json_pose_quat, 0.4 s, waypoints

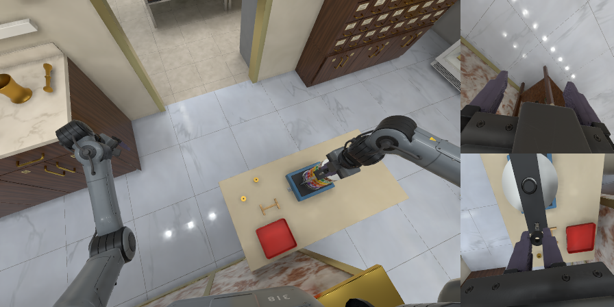R 361 -409 344, 0 0 -100, -96 -27 0, 21. L 508 431 332, 0 0 -100, 81 -58 0, 94. Base. Camera 216 -6 1010, 36 -4 -93, -11 -99 0
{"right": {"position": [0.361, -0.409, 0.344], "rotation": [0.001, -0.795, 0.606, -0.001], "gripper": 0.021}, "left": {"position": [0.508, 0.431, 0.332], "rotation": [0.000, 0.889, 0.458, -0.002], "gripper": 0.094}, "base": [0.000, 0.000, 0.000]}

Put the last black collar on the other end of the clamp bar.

{"right": {"position": [0.361, -0.408, 0.335], "gripper": 0.000}}
